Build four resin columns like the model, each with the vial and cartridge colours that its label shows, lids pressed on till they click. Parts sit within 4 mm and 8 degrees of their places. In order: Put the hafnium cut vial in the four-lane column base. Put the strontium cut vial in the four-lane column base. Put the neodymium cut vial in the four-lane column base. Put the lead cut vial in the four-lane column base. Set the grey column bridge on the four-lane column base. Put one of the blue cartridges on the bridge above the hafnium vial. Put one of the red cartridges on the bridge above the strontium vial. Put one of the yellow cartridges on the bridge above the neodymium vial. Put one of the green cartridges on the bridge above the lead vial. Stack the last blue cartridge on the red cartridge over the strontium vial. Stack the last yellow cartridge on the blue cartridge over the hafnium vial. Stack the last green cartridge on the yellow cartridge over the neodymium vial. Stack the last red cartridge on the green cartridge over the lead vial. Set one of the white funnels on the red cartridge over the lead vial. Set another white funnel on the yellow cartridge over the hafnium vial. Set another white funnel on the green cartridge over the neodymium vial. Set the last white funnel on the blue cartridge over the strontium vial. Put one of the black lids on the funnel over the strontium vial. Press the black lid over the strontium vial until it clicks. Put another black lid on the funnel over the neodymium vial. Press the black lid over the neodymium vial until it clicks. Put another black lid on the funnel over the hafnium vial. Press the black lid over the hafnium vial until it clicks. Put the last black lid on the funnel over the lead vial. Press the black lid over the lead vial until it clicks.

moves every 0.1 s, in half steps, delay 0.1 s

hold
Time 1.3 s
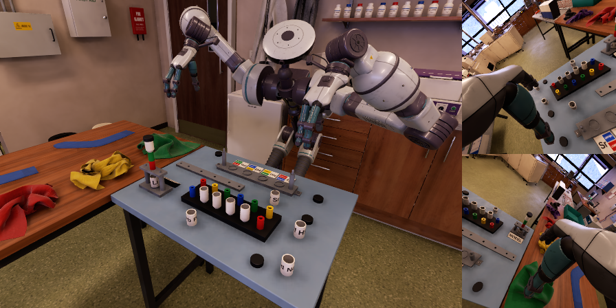C526 R451556509500600500441500419119t521486652i530630654m506630655e451488644 L559565417500600500558500581119t522514652i530370654m506370654e670573450

hold
Li501500500m501500500
Li503500500m502500500
Li503500500m503500500
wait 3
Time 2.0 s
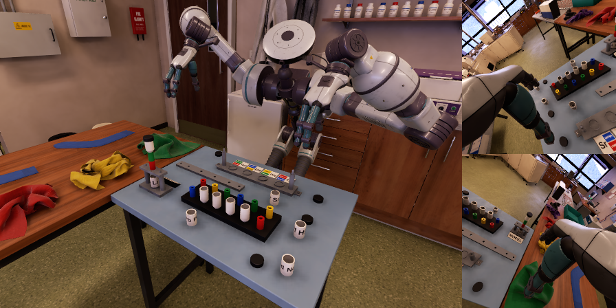C526 R451556509500600500441500419119t521486652i530630654m506630655e451488644 L559565417500600500558500581119t522514652i533371654m509370654e670573450

Li501500500
hold
L498500497
L495498487500506500500e497492499
L488496470502512499500e496484498
L485492453502518499500e494476497
L483490443500520500500e495470499
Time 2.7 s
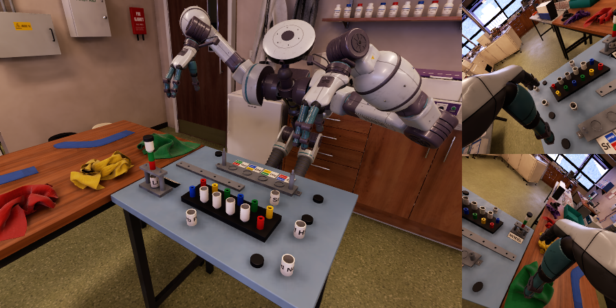C526 R451556509500600500441500419119t521486652i530630654m506630655e451488644 L558564414500600501562500579119t522514652i534371654m509370654e670571450

L488488442498518501500e495468499
L493492451498514501500e497474499
L498496469499508503500e500488500
L499494487499504503500e506492503
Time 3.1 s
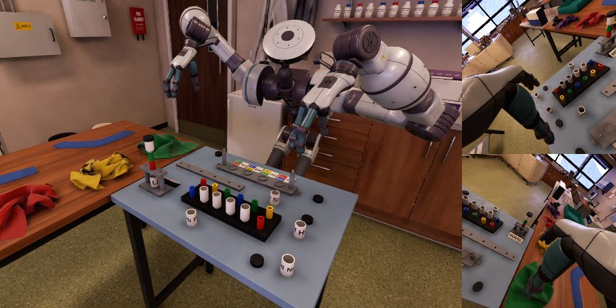C526 R451556509500600500441500419119t521486652i530630654m506630655e451489644 L555562401501600501572499569119t522514652i534371654m509370654e668564449

Le506498503
hold
hold
L497514486t500499500i500504501m500502500
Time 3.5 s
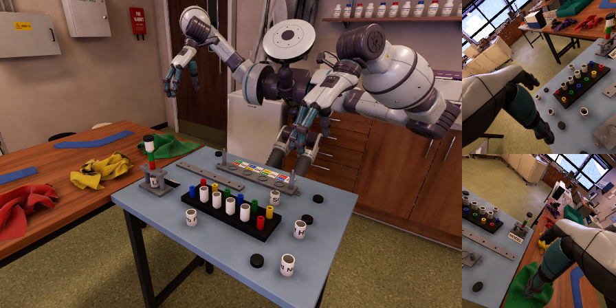C526 R451555509500600500441500419119t521486652i530630654m506630655e451488644 L555562401500600501573500568119t522514652i534371654m509370654e668564449

L493528467500502500500t500495501i500508501m500505500
L489550456500506500500t500492501i500510500m500508500
L487566450498506501500t500490501i500510500m500510500
L488584451498504501500t500490500i500510500m500511500
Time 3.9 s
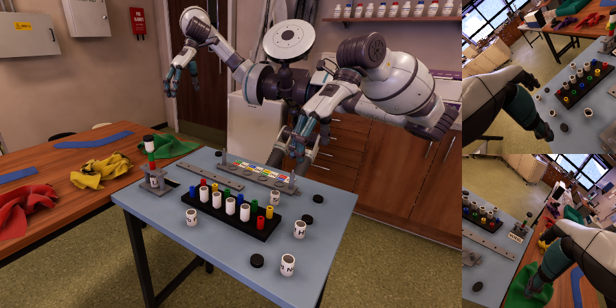C526 R451556509500600500441500419119t521486652i530630654m506630655e451488644 L553568395500600501574500567111t522509653i534379655m509375654e667566449

L490596458500504500500t500490500i500510500m500511500
L492602466t500490500i500511500m500511500e509530504
L494602473498502501500t500490500i500510500m500510500
L497598483498502501500t500489500i500510500m500510500
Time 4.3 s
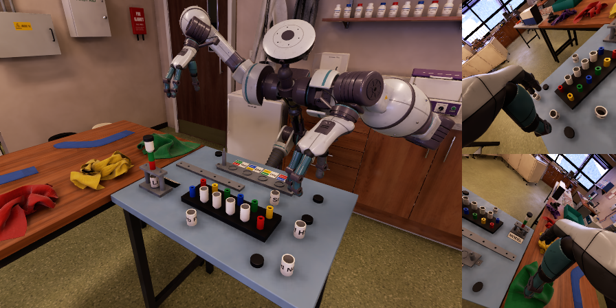C526 R451556509500600500441500419119t521486652i530630654m506630655e451488644 L551588385500600501576499565084t522496653i534393655m509389654e667574448

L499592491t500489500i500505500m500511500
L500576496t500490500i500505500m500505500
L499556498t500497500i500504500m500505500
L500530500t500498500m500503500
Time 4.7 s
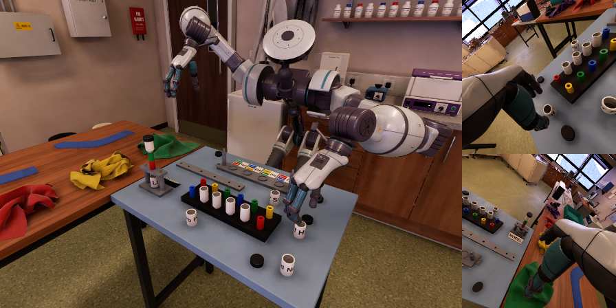C526 R451556509500600500441500419119t521486652i530630654m506630655e451488644 L551607382500600500577500564060t522482653i534402655m509401654e669580450

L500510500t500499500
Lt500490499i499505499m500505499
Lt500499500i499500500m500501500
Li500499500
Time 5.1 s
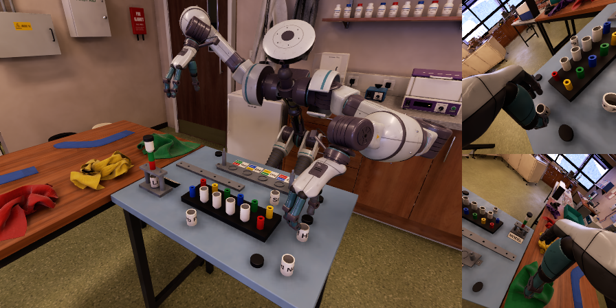C526 R451556509500600500441500419119t521486652i530630654m506630655e451488644 L550611382500600500577500564049t522476653i533407654m509406654e670582450

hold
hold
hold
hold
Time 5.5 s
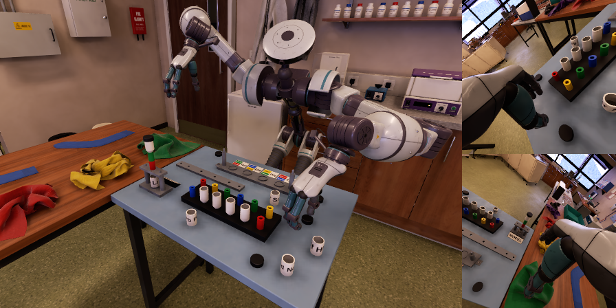C526 R451556509500600500441500419119t521486652i530630654m506630655e451488644 L550611382500600500577500564054t522479653i533405654m509405654e670582450

L506502487500504500500
L515502470500506500500e496494498
L520502459500508500500e496494498
L524502454500508500500e497500499
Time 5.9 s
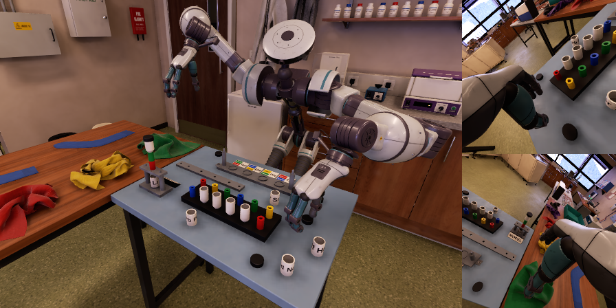C526 R451556509500600500441500419119t521486652i530630654m506630655e451488644 L552611378500600500579500562054t522479653i533405654m509405654e669581450

L522504458500508500500e495504499
L518502462500506500500e495500499
L511502475500504500500
L507500489
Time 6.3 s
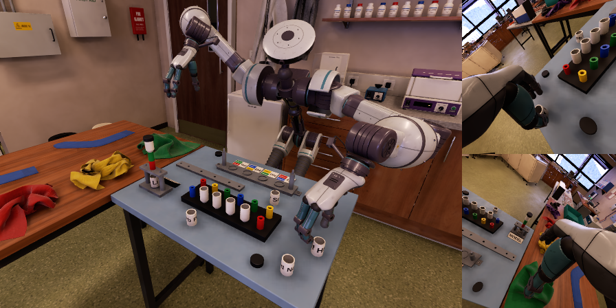C526 R451556509500600500441500419119t521486652i530630654m506630655e451488644 L556612370500600500582500557054t522479653i533405654m509405654e668581449

L502500496
L502500499
hold
hold
hold
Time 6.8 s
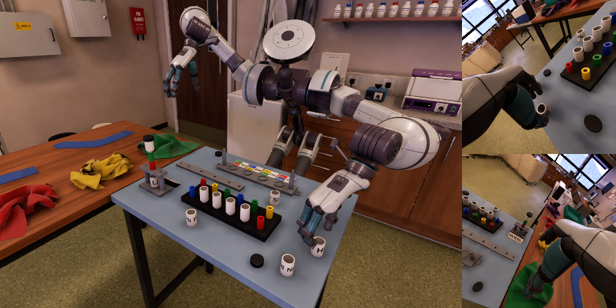C526 R451556509500600500441500419119t521486652i530630654m506630655e451488644 L557612369500600500582500557054t522479653i533405654m509405654e668581449

L502504496500506500500
L505508493500510500500
L504508491500512500500
L502508492500510500500
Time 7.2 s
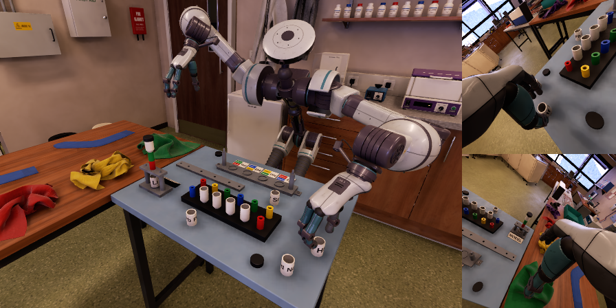C526 R451556509500600500441500419119t521486652i530630654m506630655e451488644 L558613368500600500585500553054t522479653i533405654m509405654e667582449

L501526495500506500500
L502544499
L500538500
L500518500
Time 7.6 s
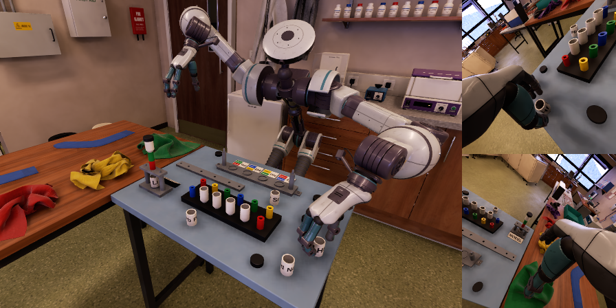C526 R451556509500600500441500419119t521486652i530630654m506630655e451488644 L558620367500600500587500549054t522479653i533405654m509405654e667584449

hold
hold
L500500500
hold
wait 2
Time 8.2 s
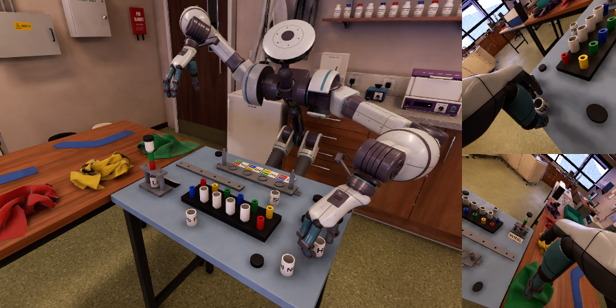C526 R451556509500600500441500419119t521486652i530630654m506630655e451488644 L558621366500600500587500549054t522479653i533405654m509405654e667585450

L500502500t500498500i500501500m500502500
L498504501t500495500i500504500m500505500
L500504500
L500502500t500495500i500504500m500505500
Lt500496500i500504500m500505500
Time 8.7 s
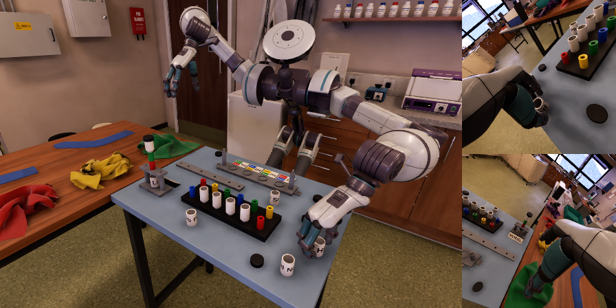C526 R451556509500600500441500419119t521486652i530630654m506630655e451488644 L558621367500600500587500549045t522475653i533409654m509410654e667585450

Lt499496500i500504500m500505500
Lt499496500i500504500m500505500
Lt500496500i500504500m500505500
Lt500496500i500504500m500505500
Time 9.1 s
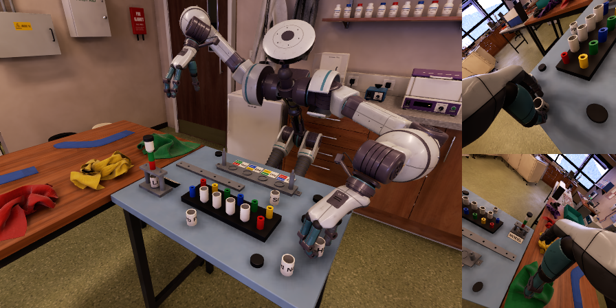C526 R451556509500600500441500419119t521486652i530630654m506630655e451488644 L558621367500600500587500549036t521471653i533413654m509416654e667585450

Lt500496500i500504500m500505500
Lt500495500i500504500m500505500
Lt500495500i500504500m500505500
Lt500495500i500504500m500505500
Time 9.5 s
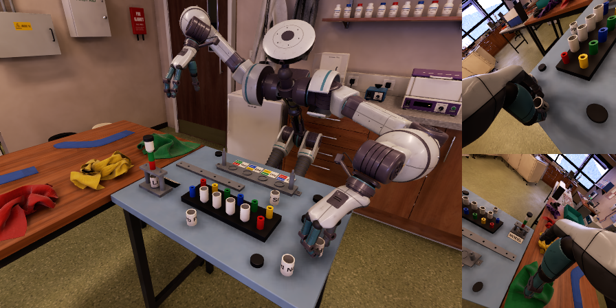C526 R451556509500600500441500419119t521486652i530630654m506630655e451488644 L558621367500600500587500549026t521466653i533418654m509422654e667585450

Lt500501500i500504500m501500500
L500498500t500495499i500501500m500502499
L499488503t501490497i500502499m500504498
L497474506500502500500t501488497i499502499m499505498
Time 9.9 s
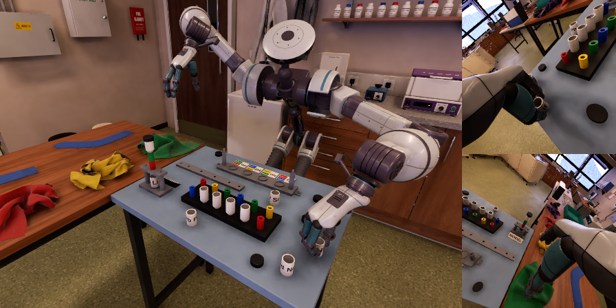C526 R451556509500600500441500419119t521486652i530630654m506630655e451488644 L558621367500600500587500549023t521466654i534421655m509424655e667585450

L490458522t500492498m500504498
L483450542500504500500e507480500
L473452566500506500500i500504499e514480504
L466460582500508500500e515488505
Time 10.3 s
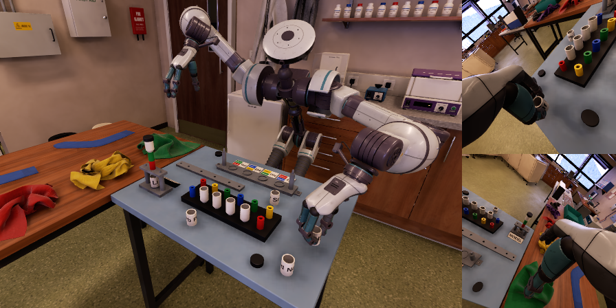C526 R451556509500600500441500419119t521486652i530630654m506630655e451488644 L555612373500600500588500547021t522463653i533420655m509423655e669581450

L462474591500510500500t500492498m499505498e512494505
L461484596501512502500t501491498i499504499e509496504
L459492597503510501500t501490498i499505499m500506498e506500503
L459494597503510501500m500506498
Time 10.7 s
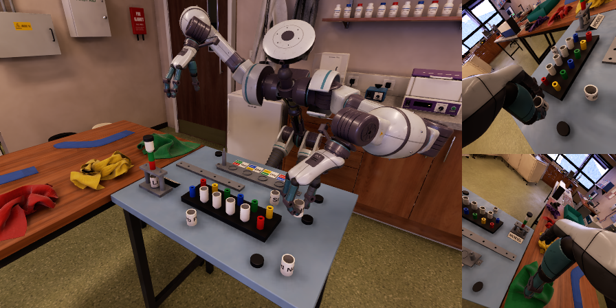C526 R451556509500600500441500419119t521486652i530630654m506630655e451488644 L548607391499600499591501541021t522463653i534420655m509424654e671581451

L459500597501510502500t501489497i499506498
L459502597501510502500
L459504597502510499500e490498494
L459506597502512499500
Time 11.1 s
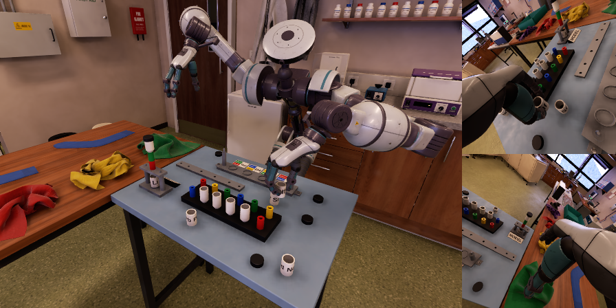C526 R451556509500600500441500419119t521486652i530630654m506630655e451488644 L539607412499600499594502535021t522463653i533421654m509424654e670582451

L459508597501512502500
L458510596501510502500
L460514595501510502500
L460516595501510502500e469508490
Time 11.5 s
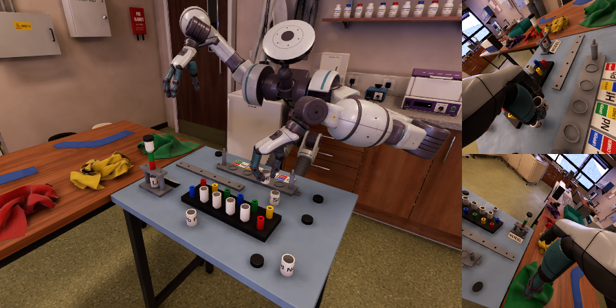C526 R451556509500600500441500419119t521486652i530630654m506630655e451488644 L530608433499600499596502527021t522463653i533421654m509424654e666582449

L461516594503510501500e466506489
L463516588500510500500e461508488
L469518575500508500500e462512490
L474516559501506502500e468514493
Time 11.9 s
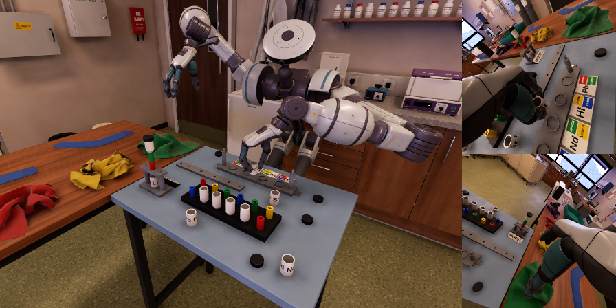C526 R451556509500600500441500419119t521486652i530630654m506630655e451488644 L521612454498600499598502520021t522463653i533421654m509424654e659584446

L484512537e482508497
L493510520t500492498i500503499m500505498
L498506508502502499500
hold
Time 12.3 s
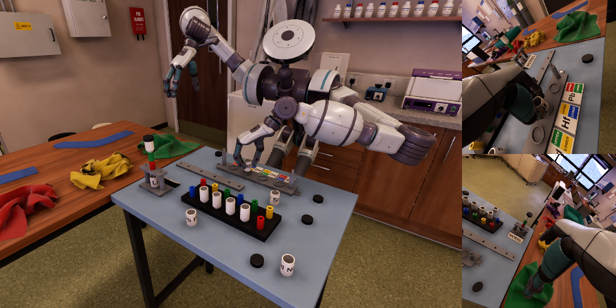C526 R451556509500600500441500419119t521486652i530630654m506630655e451488644 L517615463498600499599502517021t522463653i534420654m509424654e654587445

hold
hold
hold
L501506497
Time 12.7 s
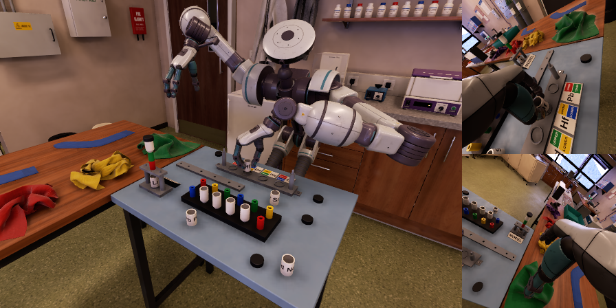C526 R451556509500600500441500419119t521486652i530630654m506630655e451488644 L517615463498600499599502516021t522464653i534420654m509424654e654587445

L500512496t500491498i499504499
L500518496
L501520497
L500514500t500490498
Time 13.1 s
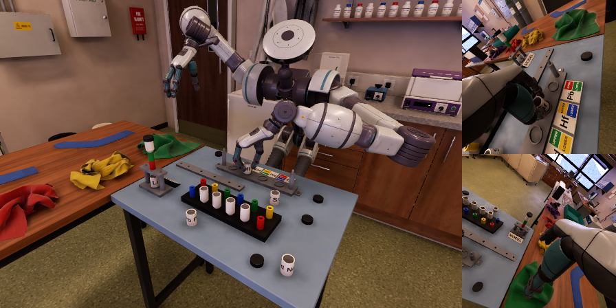C526 R451556509500600500441500419119t521486652i530630654m506630655e451488644 L517618462498600500599502516021t522464653i534421654m509424654e654588445

hold
Lt500489497i499505499m499506498
Lt501488497
Lt500491498i500504499m500505498
L502500499t500497500i500501500m500501500
Lt500501500i500499500m501500500
L500500500m500499500
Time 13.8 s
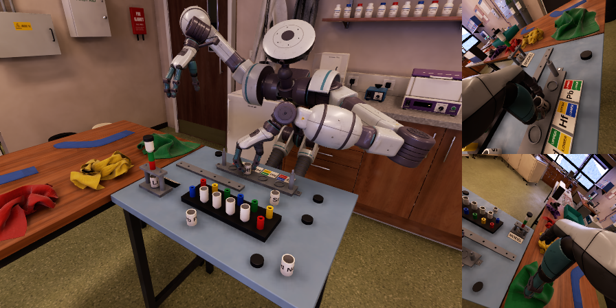C526 R451556509500600500441500419119t521486652i530630654m506630655e451488644 L518619463498600499599502516022t522464653i534420654m509423655e655588446

Lt500501500i500499500
Lt500501500i500499500m500499500
Lt500503500i500497500m500497500
Lt500507500i500493500m500490500
L500498500t500509500i500490500m500487500
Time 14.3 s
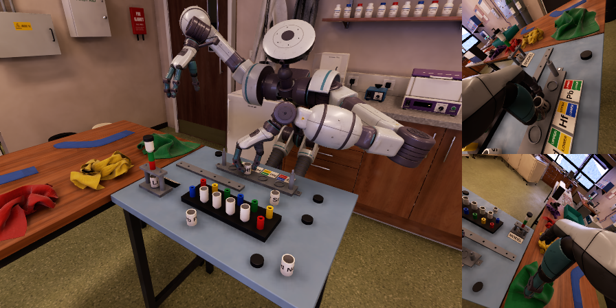C526 R451556509500600500441500419119t521486652i530630654m506630655e451488644 L517619463498600500599502516026t522466653i534418654m509422655e655588446

L500490500t500510500i500488500m500487500
L501478497t500508500i500491500m500491500
L504464491i500496500
L510458478t500502500i499500500
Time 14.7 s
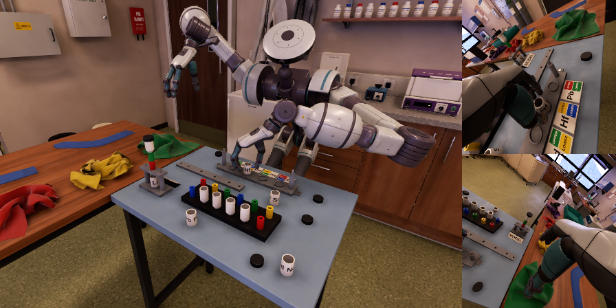C526 R451556509500600500441500419119t521486652i530630654m506630655e451488644 L518616462498600500599502516051t521477653i534405654m509406655e654587445

L523466455502500499500i500501500
L532476431e537482509
L538490418e539486512
L541498414e540492514
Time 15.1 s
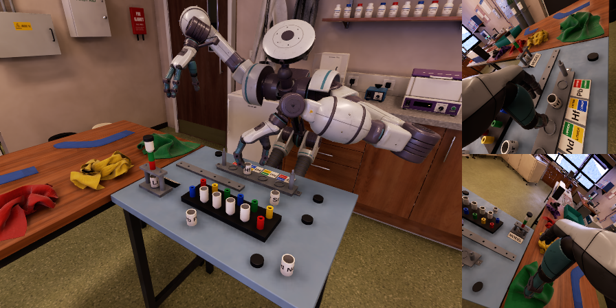C526 R451556509500600500441500419119t521486652i530630654m506630655e451488644 L522609453498600500599502516054t521479653i534405654m509404655e659584446

L541506414
L539510415499500498500
L538512418
L535512425
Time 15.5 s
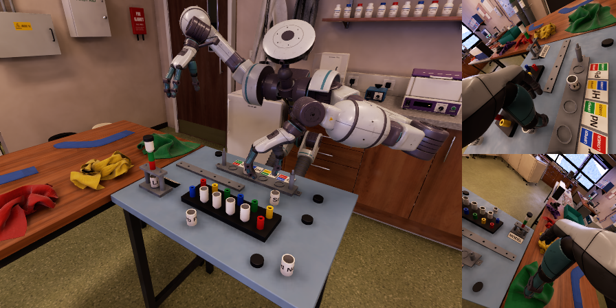C526 R451556509500600500441500419119t521486652i530630654m506630655e451488644 L532610432499600500599501516054t521479653i534405654m509404655e668583450

L530512439
L521508456
L510504473
L505502488e503494501
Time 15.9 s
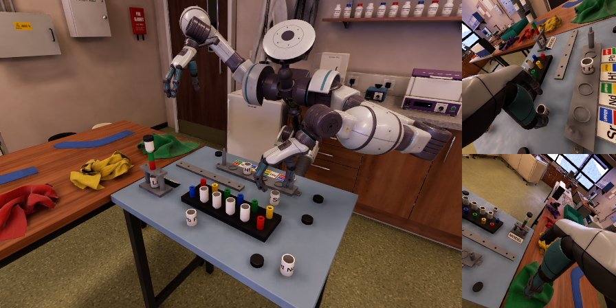C526 R451556509500600500441500419119t521486652i530630654m506630655e451488644 L538612421499600500599501516054t521479653i534405654m509404655e670584451

hold
hold
hold
hold
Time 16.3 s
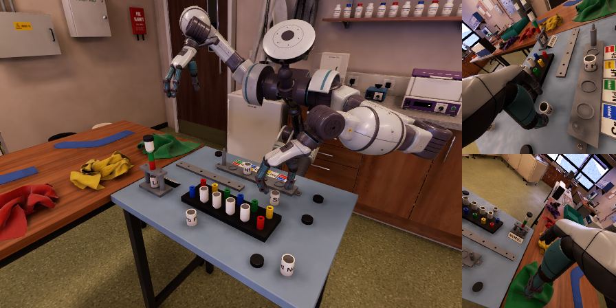C526 R451556509500600500441500419119t521486652i530630654m506630655e451488644 L538612419499600500599501516054t521479653i534405654m509404655e671583451

hold
L500516500500498500500t500496500i500503500m500504500
L498532501501498497500t500495500i500505500m500505500
L498540501t500495500m500505500
L500538500500500500500t500495500i500505500m500505500
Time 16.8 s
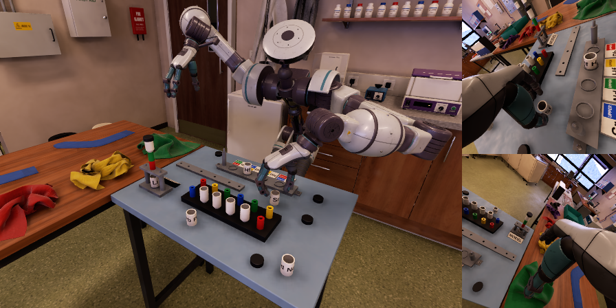C526 R451556509500600500441500419119t521486652i530630654m506630655e451488644 L538617420500600500599500517047t521476653i534408654m509408655e670585451

L500528500t500496500i500504500m500505500
L500512500t500496500i500505500m500505500
L500504500t500495500i500504500m500505500
Lt500495500i500504500m500505500
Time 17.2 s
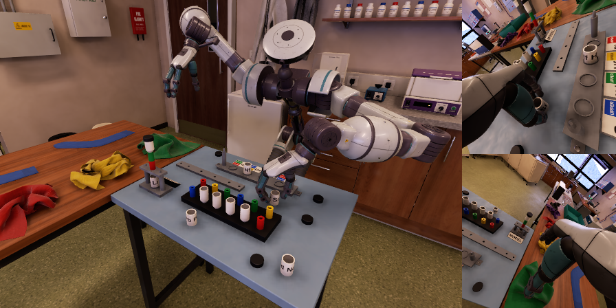C526 R451556509500600500441500419119t521486652i530630654m506630655e451488644 L538621419500600500599500517037t522471654i534413654m509414655e671586452

Lt500495500i500504500m500505500
Lt500495500i500504500m500505500
Lt500495500i500504500m500506500
Lt500495500i500505500m500506500
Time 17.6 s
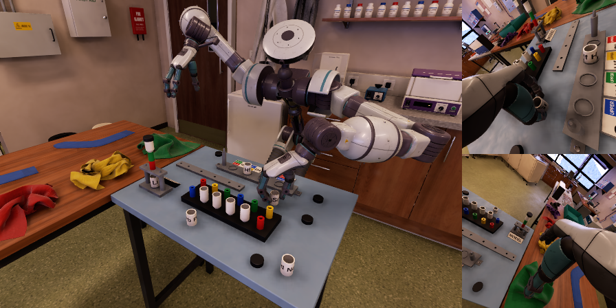C526 R451556509500600500441500419119t521486652i530630654m506630655e451488644 L538622419500600500599500517026t522466654i534418654m509420655e671586452

Lt499498499i499500500m500501499
Lt500494498i499501499m500502498
L500500500t500489497i499503499m500504498
L502490503t501487497i500505499m500506498
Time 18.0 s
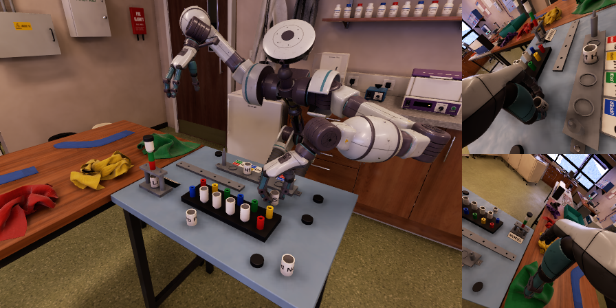C526 R451556509500600500441500419119t521486652i530630654m506630655e451488644 L538622419500600500599500517023t522464653i533420655m509422655e671586452

L503476510i500506499
L506460519m499507497
L510448529e513476502
L514438540t500493498i499504499m500505498
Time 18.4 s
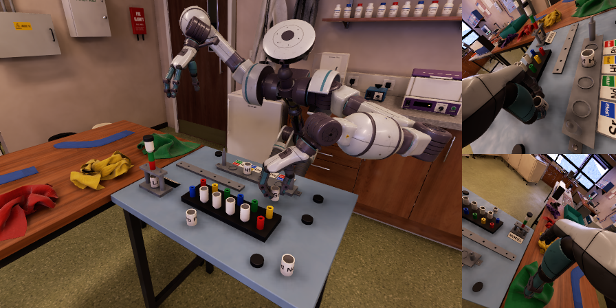C526 R451556509500600500441500419119t521486652i530630654m506630655e451488644 L539617422500600500599500517021t522463653i534420655m509422655e672585452

L519434549t500492498
L519436558501500502500
L521446562t500490498
L520478555t501489497i499505498m499505498
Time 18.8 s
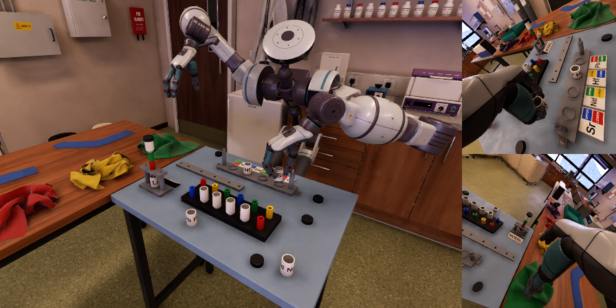C526 R451556509500600500441500419119t521486652i530630654m506630655e451488644 L542603432499600500599501517021t522463653i534420655m509422654e676580453

L517514546t501488497m499506498
L512546530501500502500e528504516
L507566517t500491498i499505499m500505499e525508516
L505564509t500492498i499504499m500504499
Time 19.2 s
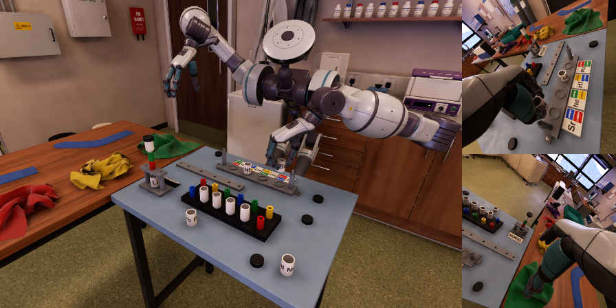C526 R451556509500600500441500419119t521486652i530630654m506630655e451489644 L546604442499600500598501517021t522463653i534420654m508423654e682579456

L500550504
L499528503
L500510500t500492498
hold
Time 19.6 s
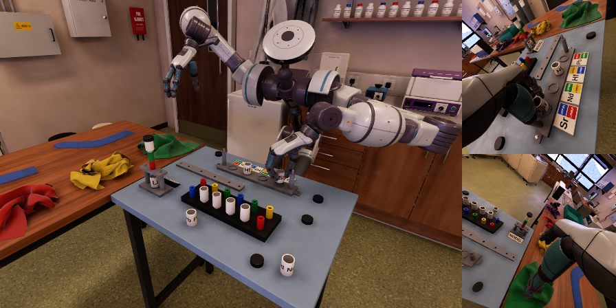C526 R451556509500600500441500419119t521486652i530630654m506630655e451489644 L546615443498600500598502517021t522463653i533420654m509422655e684581458

hold
hold
L502504499
L502512499499500498500
L500518500
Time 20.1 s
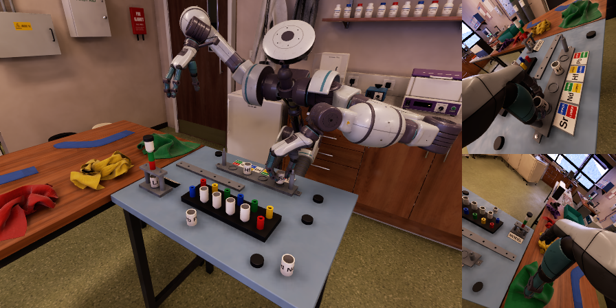C526 R451556509500600500441500419119t521486652i530630654m506630655e451489644 L547616443498600500598502517021t522463653i533420654m509422655e685581458

L500520500
L500514500
hold
Lt500491498
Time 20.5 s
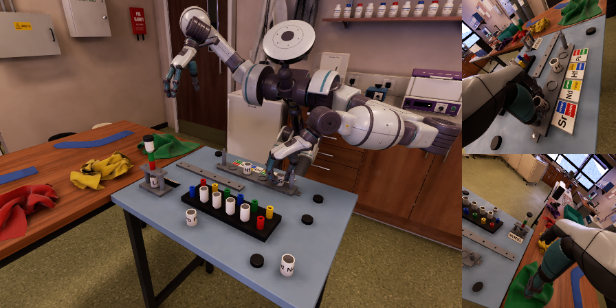C526 R451556509500600500441500419119t521486652i530630654m506630655e451489644 L547619443499600499598501517021t522463653i533420654m509423655e685582458

Lt500490497i500505499m500505498
Lt500492498i500504499m500504498
L500502500t500497500i500501500m500501500
L500500500t500501500i499499500m500499500
hold
Lt500501500i500499500m500499500
Lt500501500i500499500m500499500
Lt500503500i500497500m500496500
Lt500507500i500493500m500490500
L500498500t500509500i500490500m500489500
